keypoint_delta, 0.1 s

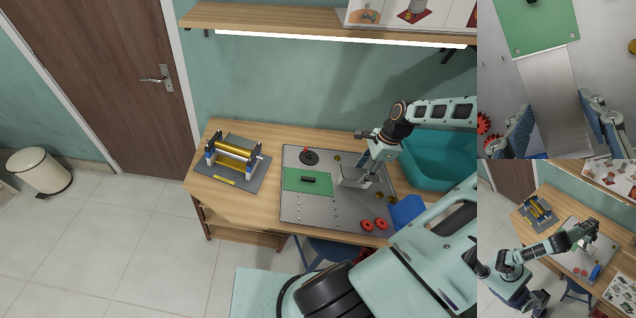R 471 622 452, 1 100 1, 18 -1 98, 59. Base. Camera 736, 0 77 64, 100 0 0

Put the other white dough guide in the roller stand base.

R462463498501499508499501488 B500500500
